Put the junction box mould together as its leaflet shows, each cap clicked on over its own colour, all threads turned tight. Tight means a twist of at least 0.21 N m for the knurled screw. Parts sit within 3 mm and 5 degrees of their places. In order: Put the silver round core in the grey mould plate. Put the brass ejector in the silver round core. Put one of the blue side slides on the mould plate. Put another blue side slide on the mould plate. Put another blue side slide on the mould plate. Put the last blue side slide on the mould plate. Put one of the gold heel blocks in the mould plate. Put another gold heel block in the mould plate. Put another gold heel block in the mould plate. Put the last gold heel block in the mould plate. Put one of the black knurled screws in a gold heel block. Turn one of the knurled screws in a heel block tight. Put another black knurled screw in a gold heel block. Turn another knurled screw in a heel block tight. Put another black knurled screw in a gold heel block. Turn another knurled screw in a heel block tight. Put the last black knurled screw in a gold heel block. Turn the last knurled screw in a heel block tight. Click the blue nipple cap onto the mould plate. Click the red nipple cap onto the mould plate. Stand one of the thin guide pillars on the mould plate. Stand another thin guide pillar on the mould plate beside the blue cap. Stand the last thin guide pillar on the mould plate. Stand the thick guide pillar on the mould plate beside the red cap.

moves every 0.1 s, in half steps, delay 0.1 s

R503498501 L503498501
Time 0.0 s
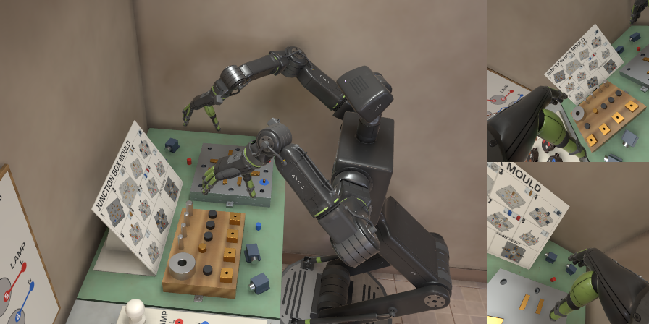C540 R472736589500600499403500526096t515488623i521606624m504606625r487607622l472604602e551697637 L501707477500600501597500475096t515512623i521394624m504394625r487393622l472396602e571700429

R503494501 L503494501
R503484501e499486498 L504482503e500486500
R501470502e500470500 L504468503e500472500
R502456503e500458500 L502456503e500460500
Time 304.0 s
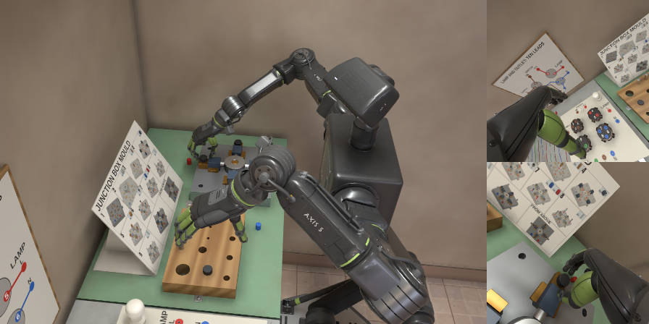C540 R474767587500600500400500493035t515521624i523571626m506572625r490540566l478539559e560694627 L493673407500600501600500491096t515512623i521394624m504394625r487393622l472396602e571666371

hold
Rt500505500i500494500m500495500
R502498499500502500500
R502498499500504500500i500494500m500495500
R502498499500508500500t500504500i500498499m500495500
R503498501500516500500t500504500
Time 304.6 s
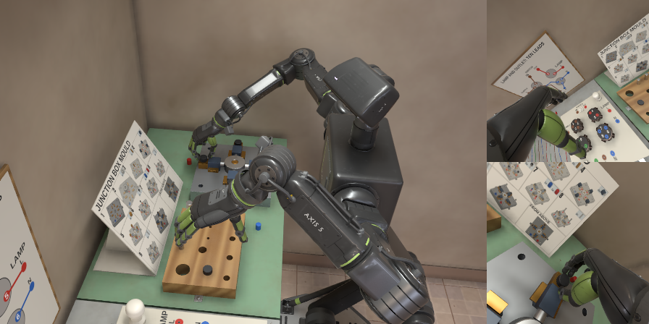C540 R474767587500600500400500495026t515526624i523567626m506567625r490540566l478539559e560694627 L493673407500600501600500491096t515512623i521394624m504394625r487393622l472396602e571666371

R503498501500526500500t500504500m500499500
R503498501500546500500t500505498i500495499m500496498r500500499
R503500501500564500500t502517495i499489498m500490496r500500497l501500498
R502500499500584500500t504527490i498483495m499485494
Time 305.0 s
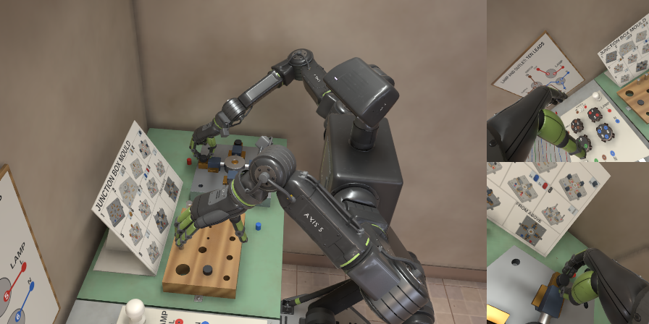C540 R474767587500600500402500522022t514529624i524566625m506565625r490540566l478539559e555694625 L493673407500600501600500491096t515512623i521394624m504394625r487393622l472396602e571666371

R502498499500600500500t504528490m499486494r500500497l501501497
R502498499500608500500t504527490i497484495r500500497
R500498500502608499500t504525491i497485495m500489495r500500497l500500498
R501498502501608497500t503521492i497487496m500490496r500500497l500500498
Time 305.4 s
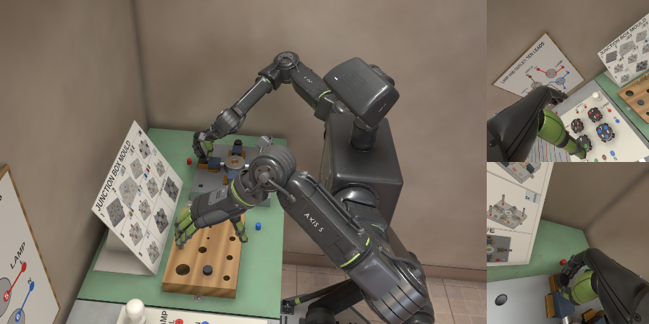C540 R474767587499600499442500582019t515530624i525564625m505563625r490540562l479540556e539695616 L493673407500600501600500491096t515512623i521394624m504394625r487393622l472396602e571666371

R501498502500610500500t503519494i498489497m500492497r500500497l500500498e428504442
R501498502500610500500t503516495i498490497m500493497l500501498
R503498501499608498500t503515496m501494498r500501498l500501498e445496444
R501498502499608498500t503514496i498491497m501495498r500501498l500501498e453486444
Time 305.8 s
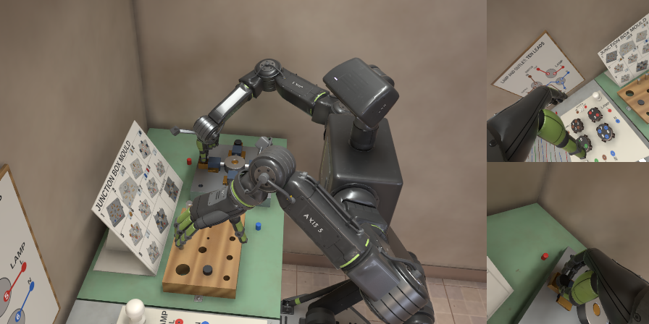C540 R474768587499600500519500598019t515529624i524564626m505563625r490540559l479541553e525696604 L493673407500600501600500491096t515512623i521394624m504394625r487393622l472396602e571666371

R501498502500608500500t502513496e459486447
R501496502500608500500t503513497i498492498m500496498r500501499
R501496502500608500500
R501496502498608501500t504515496m500495498r499501499
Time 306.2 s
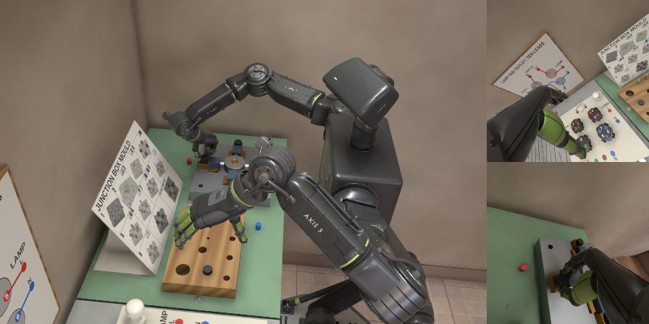C540 R474768587500600500584500554020t515528624i524564626m506563625r490541557l478542551e519697596 L493673407500600501600500491096t515512623i521394624m504394625r487393622l472396602e571666371

R502498503498608501500r499501499
R502498503500608500500t503514496
R502498503500608500500t503513496r500501499e514514520
R504498503498608501500
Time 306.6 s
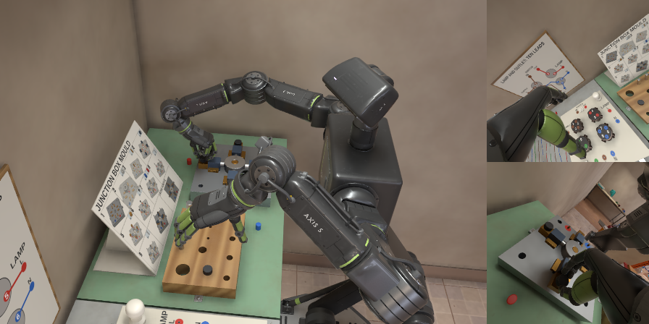C540 R474768587500600500599500487020t515529624i524565626m506563625r490542556l478542551e518701596 L493673407500600501600500491096t515512623i521394624m504394625r487393622l472396602e571666371

R504496503498608501500t503512497m500496499
R504498503498608501500t503514497r500501500
R504498503498608501500t503514496
R504498503500608500500
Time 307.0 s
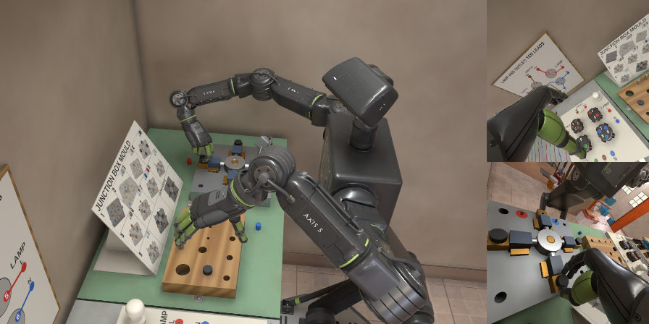C540 R474768587500600500559500420020t515528624i524564626m507563625r490543556l478542551e527702607 L493673407500600501600500491096t515512623i521394624m504394625r487393622l472396602e571666371

R505498502500608500500t504513497i499493498
R505498502499610503500
R505498502499606503500t504511497
R507498501498590501500
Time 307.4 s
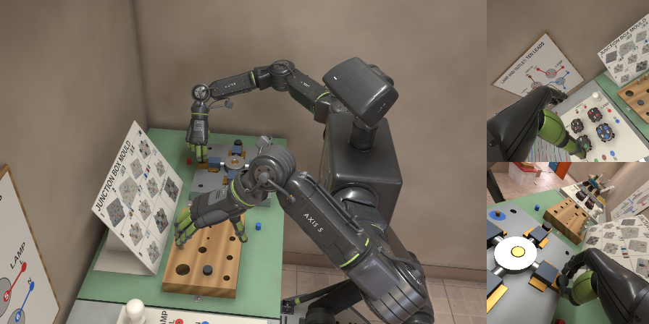C540 R474768587500600501473501404020t515529624i524565626m507563626r490543556l478542551e550700623 L493673407500600501600500491096t515512623i521394624m504394625r487393622l472396602e571666371

R506498499498570501500
R505498497499540503500
R505498497499514503500
Rt504512497i499492498
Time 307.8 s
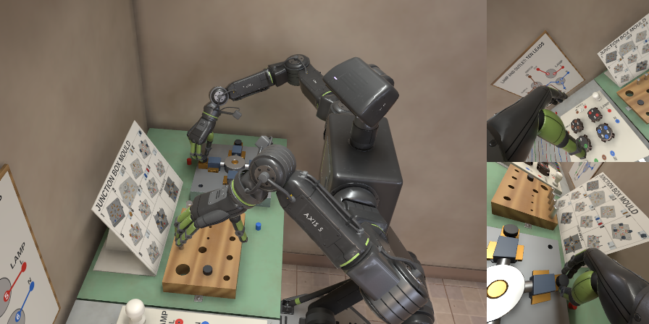C540 R474767588500600500435500424020t515529624i524565626m507563626r490543556l478542551e557699626 L493673407500600501600500491096t515512623i521394624m504394625r487393622l472396602e571666371

hold
Rt503509498i499493498m500496498
Rt501503499i499498499m500499499
R505498497503496501500t500499500i500501500m500501500
R505498497503494501500t500497500i500503500m500503500
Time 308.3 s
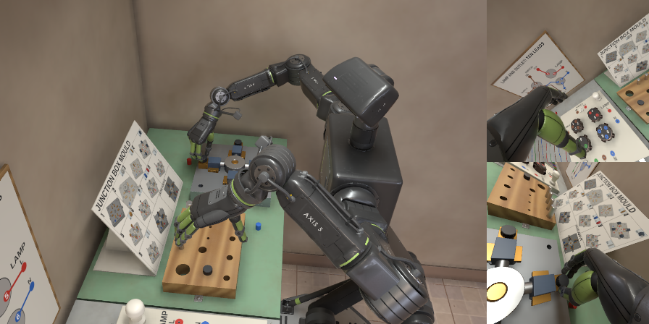C540 R474767588500600499435499424022t514528624i524565626m506564625r490543556l478542551e557699626 L493673407500600501600500491096t515512623i521394624m504394625r487393622l472396602e571666371

R503498498501490502500t500495500i500505500m500505500
R503498498498480501500t501493500i499507500m500508500r500498503l500499501
R503498501500468500500t501496500i499504500l501498505
R500498500501450502500m500503500r500498507l500499504
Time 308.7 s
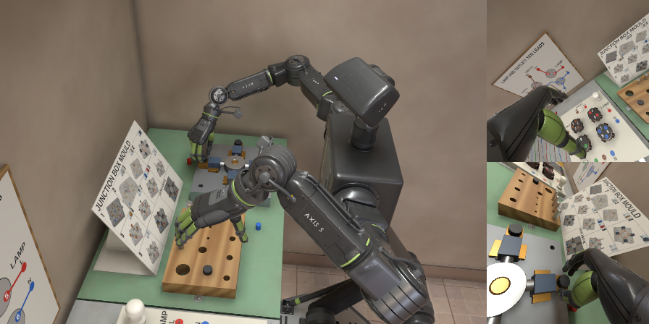C540 R474767587500600500447500415036t515521624i524572626m506572626r490541558l478540553e554700625 L493673407500600501600500491096t515512623i521394624m504394625r487393622l472396602e571666371

R500500500501432502500r500500504l500499502
R500498500501414502500m500499500r500500503l500500502
R502498499500400500500r500500502e412504449
R501498497502392499500r500500502
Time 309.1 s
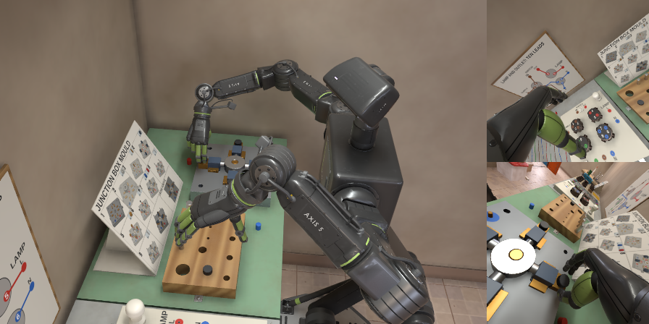C540 R474768588500600499505499400036t515521624i523572626m506572626r490541563l478540557e540702618 L493673407500600501600500491096t515512623i521394624m504394625r487393622l472396602e571666371

R499496498503392501500r500500502l500500502
R502498499503392501500r500500502
R503496501503392501500
R504498503503392501500r500499501l501500501
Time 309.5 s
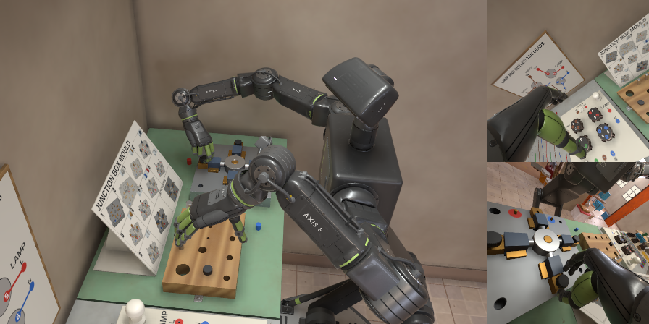C540 R474768587499600499575500434036t515521624i523572626m506572626r490541566l478540558e524703603 L493673407500600501600500491096t515512623i521394624m504394625r487393622l472396602e571666371

R504498503503392501500
R501498502504392500500e472480463
R501498502504392500500l500499501e481462470
R502498503503392501500
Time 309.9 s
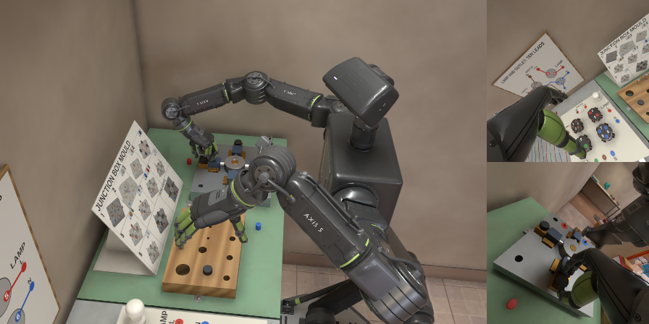C540 R474768587499600499600501508036t515521624i523572626m506572626r490540566l479539559e518699595 L493673407500600501600500491096t515512623i521394624m504394625r487393622l472396602e571666371

R502498503502394499500
R502498503502394499500
R504498503500394500500
R504498503500394500500
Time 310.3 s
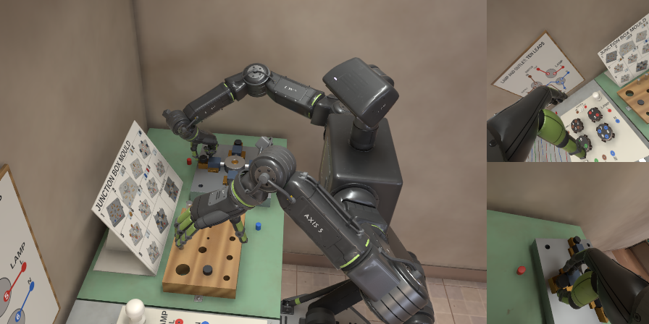C540 R474767587500600500563500577036t515521624i523572626m506572626r490540566l478539560e521692598 L493673407500600501600500491096t515512623i521394624m504394625r487393622l472396602e571666371

R502498503501394502500
R502498503500394500500
R504500503500394500500
R503500501500394500500
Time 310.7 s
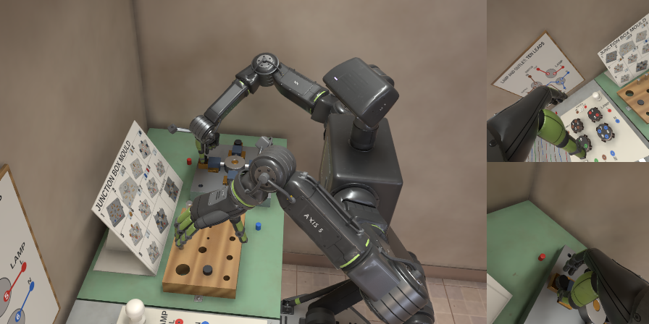C540 R474767587500600500489500599036t515521624i523572626m506572626r490540566l478539560e529688607 L493673407500600501600500491096t515512623i521394624m504394625r487393622l472396602e571666371

R502500499500392500500e573514565
R503498501500392500500
R502500503498394501500
R501498502498394501500e591528552
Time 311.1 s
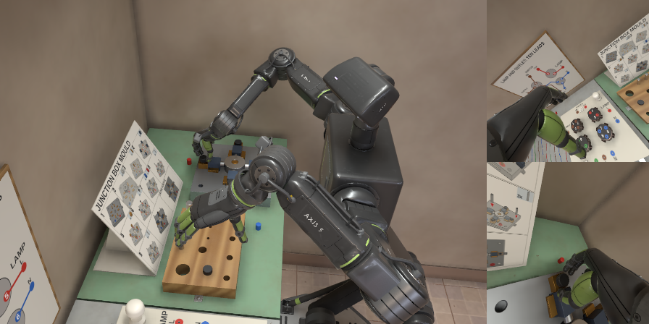C540 R474768587501600500421501561036t515521624i523572626m506572626r490540566l478539560e546690620 L493673407500600501600500491096t515512623i521394624m504394625r487393622l472396602e571666371

R501498502498396501500
R502498503499412503500
R499496503499432503500e542518518
R499498503498460501500
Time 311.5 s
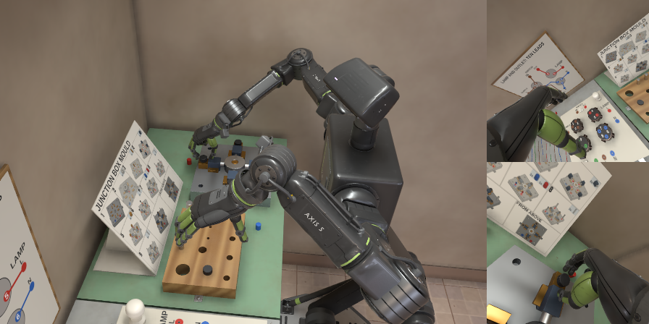C540 R474767587500600501400500499036t515521624i523572626m506572626r490540566l478539560e559695627 L494673407500600501600500491096t515512623i521394624m504394625r487393622l472396602e571666371

hold
hold
hold
R503498501500502500500t500505501i500493500m500494500
Rt500509501
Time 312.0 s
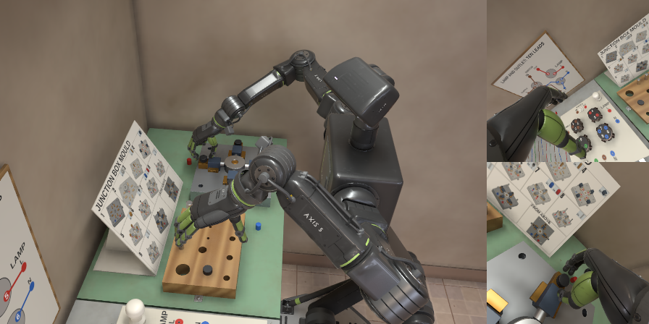C540 R474767587500600500400500493036t515521624i523572626m506572626r490540566l478539560e560696627 L493673407500600501600500491096t515512623i521394624m504394625r487393622l472396602e571666371

R502498499500504500500t500505500i500493500m500494500
R500498500500508500500t500503499i500497499m500498499
R502498499500516500500t500507497i500494498m500496498r500500499l500501499
R503498501500528500500t501516495i499491497m500493497r500500497l501500497
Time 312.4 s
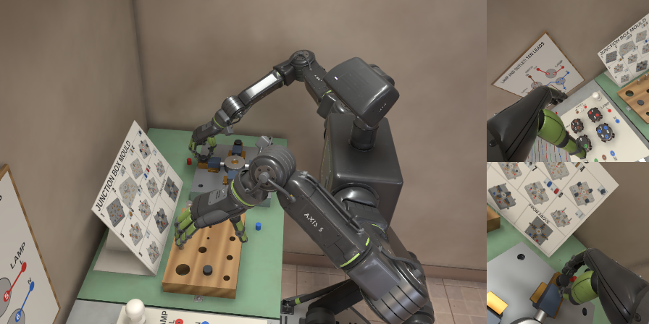C540 R474768587500600500400500498024t515527624i524566626m506566625r490540566l478539560e560696627 L493673407500600501600500491096t515512623i521394624m504394625r487393622l472396602e571666371

R503498501500546500500t503525492i498486496m499489496l501500497
R503498501500564500500t504529489i497484495m499486495r500500497l501501497
R503498501500584500500i497484494m499486494r500500497l501501497
R501498502500600500500i498483494r500500497e421492462
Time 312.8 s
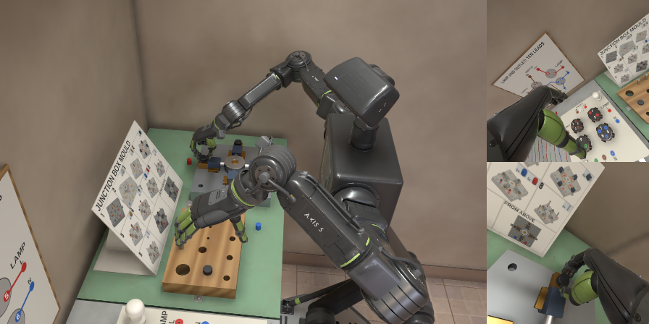C540 R474767587500600500404500528019t514531624i524565626m506565625r490540563l479539557e556696625 L493673407500600501600500491096t515512623i521394624m504394625r487393622l472396602e571666371

R501498502500608500500t504525491i498484495m500488495r500500497l500500498
R501498502502608499500t504523492i498486496m500489496r500500497l500500498
R501498502502608499500t504521493i497488496m500491496l500500498
R501498502500610500500t504518494i498490497m499493497r500501498l500501498
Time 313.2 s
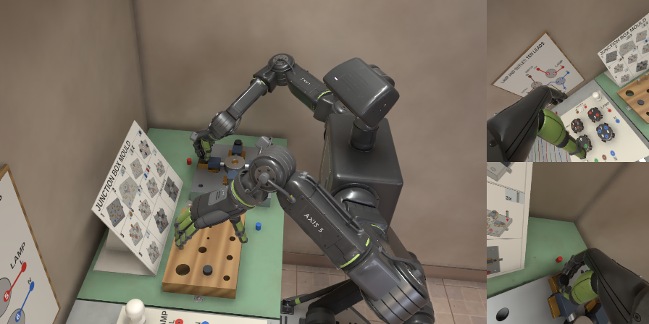C540 R474767587500600500459500591019t514530624i524564626m507564625r490540559l479540553e535696613 L493673407500600501600500491096t515512623i521394624m504394625r487393622l472396602e571666371

R504498503500610500500t504512497i498492498m499495499e439506445
R504500503499608498500t503507499i499495499m500498500r499502499e444486442
R504498503499608498500t502506499i499496499m500499500r499502501l500500501e452474442
R501498502500608500500l500500502e460490449
